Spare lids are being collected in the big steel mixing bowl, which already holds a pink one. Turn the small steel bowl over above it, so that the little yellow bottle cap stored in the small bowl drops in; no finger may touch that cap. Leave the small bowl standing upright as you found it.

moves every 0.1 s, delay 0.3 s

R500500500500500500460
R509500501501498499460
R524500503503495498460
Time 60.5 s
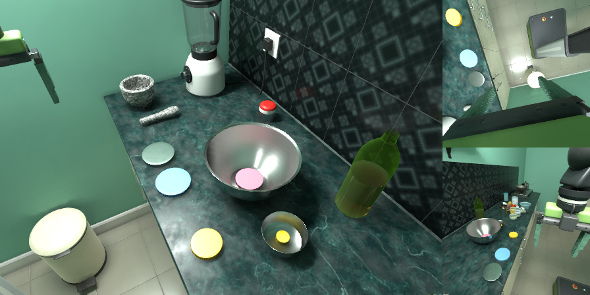C544 R391590374500600500412500452110e378523353

R543499505505490496460
R559499506507487494460
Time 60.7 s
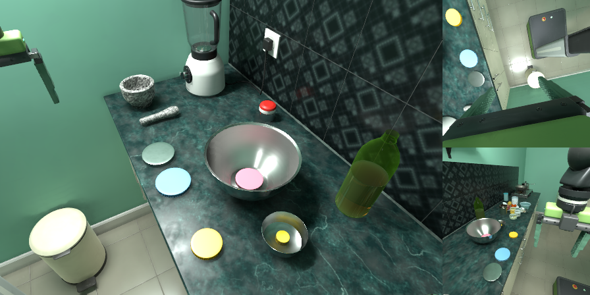C544 R391590374500600500412500452103e378523353

R570498504508484492460
R574497502508483490472
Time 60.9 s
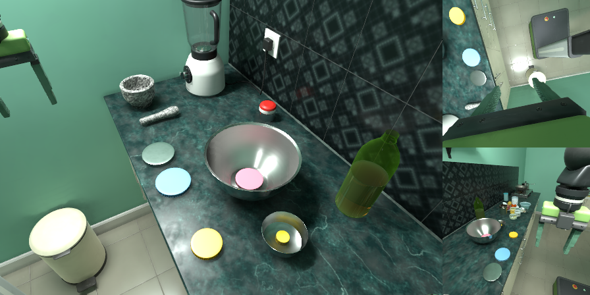C544 R397590375502600502415503448067e382523352

R576496499507483489500
R577495496506484488500
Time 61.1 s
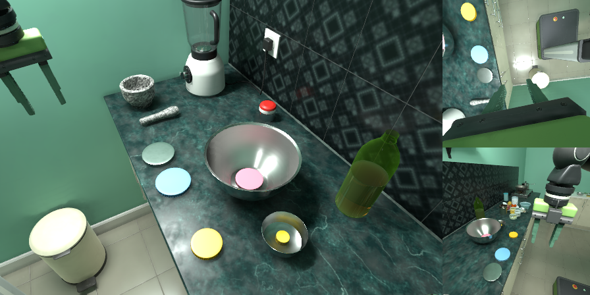C544 R408590376505600507420508441039e390523351

R577494493505485487500
R577493490504485487500
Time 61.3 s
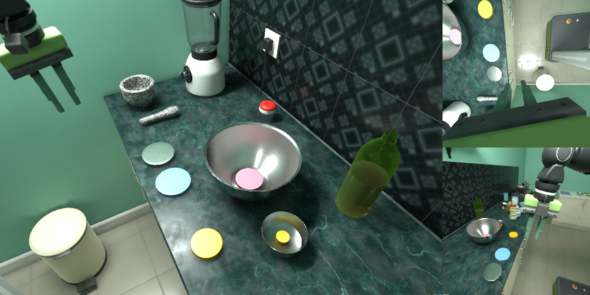C544 R420590376509599512426515434025e398523349

R576492487503485486500
R576492484502485486500
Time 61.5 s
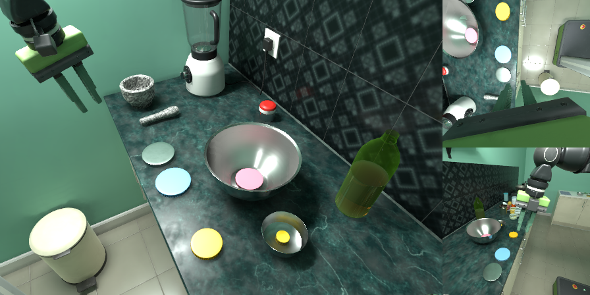C544 R430589375513598515432520430025e402523347

R575491481501486485500
R574490478500486485500
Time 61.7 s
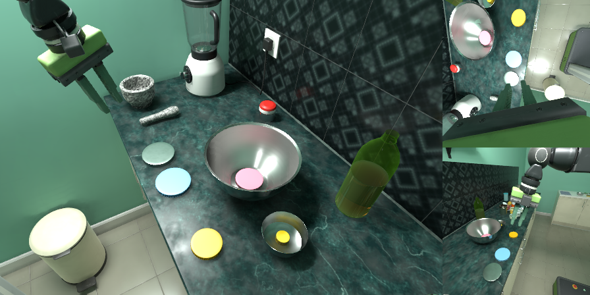C544 R442588373519597518439526425025e410523344

R573490476499487485500
R572489474498487485500
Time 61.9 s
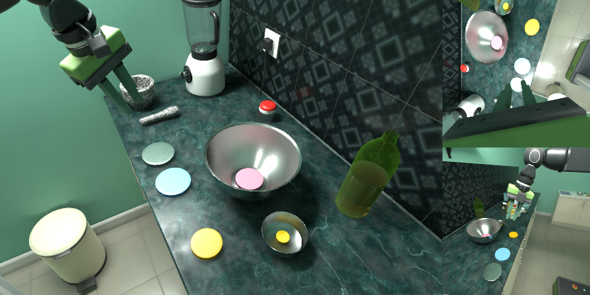C544 R458587370525594522451532419025e421523339

R571489471498488485500
R570488469497488485500
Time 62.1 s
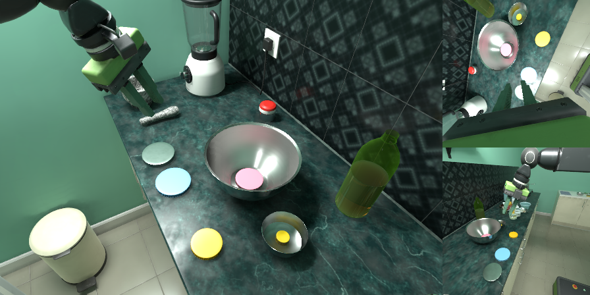C544 R469585366531592524460535416025e429523335

R569487466496489485500
R568487464495489484500
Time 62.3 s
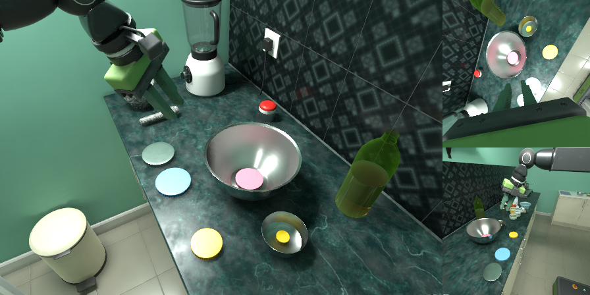C544 R478584363535590525466537413025e432523333

R567486462494490484500
R565486460493490484500
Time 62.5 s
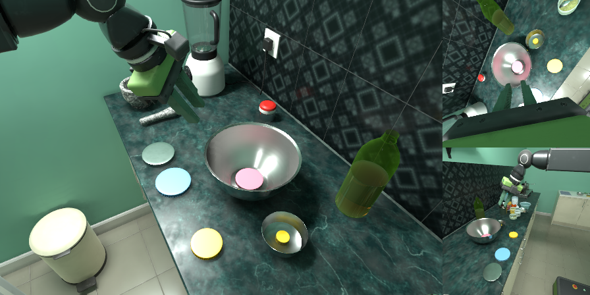C544 R492582356542587526478538410025e443523326

R564486458493491485500
R562486456492491485500
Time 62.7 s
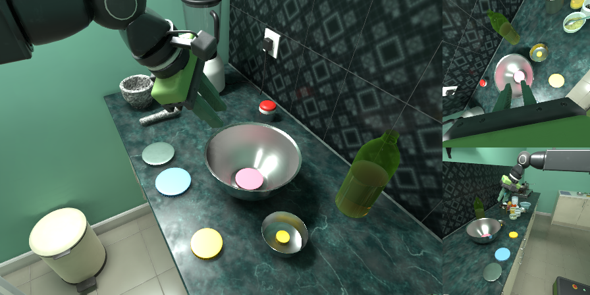C544 R503580350548584526487536408025e449523321

R561485454491492485500
R559485453490492485500
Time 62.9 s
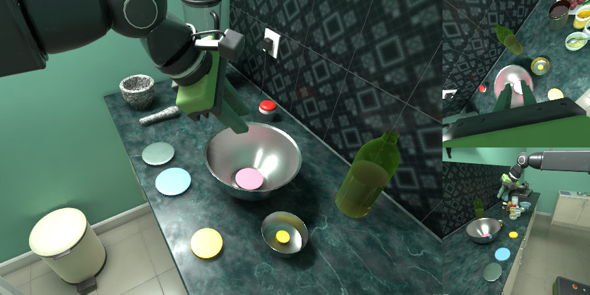C544 R511578345552582526493534406025e452523318

R554486456491493487500
R546487460492494489500
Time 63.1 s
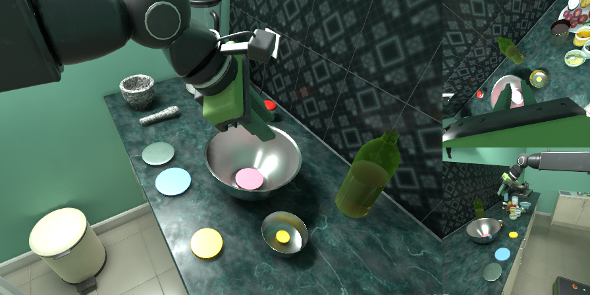C544 R521576338557578525500530405025e459523313

R532491471494496492500
R518494484
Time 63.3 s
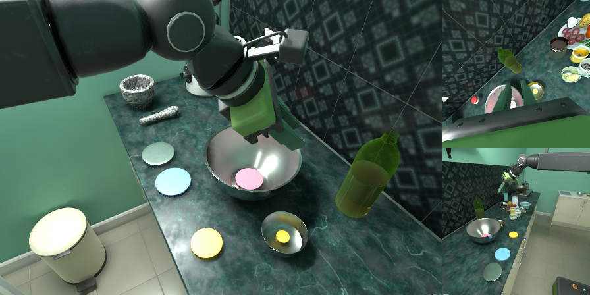C544 R531574330562575524507525403025e465523307

R507497493
hold
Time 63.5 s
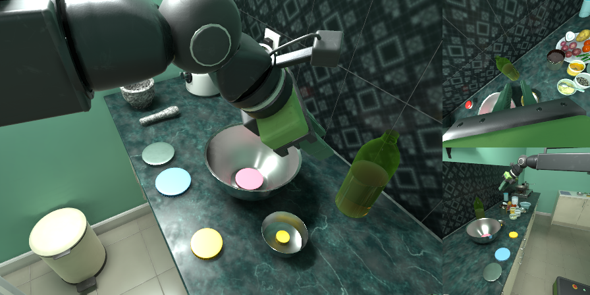C544 R540572323566572523513519403025e472523300

hold
hold
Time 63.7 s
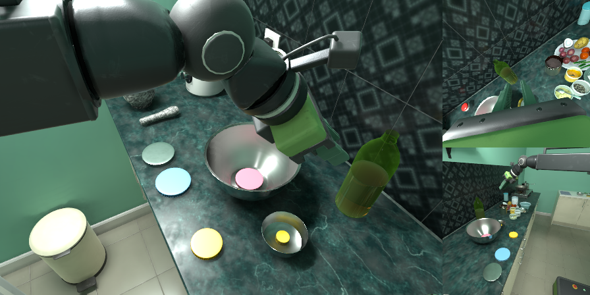C544 R541571321567571522513518402025e472523299

R500500500
R500504500e499504501
R500509500e499509501
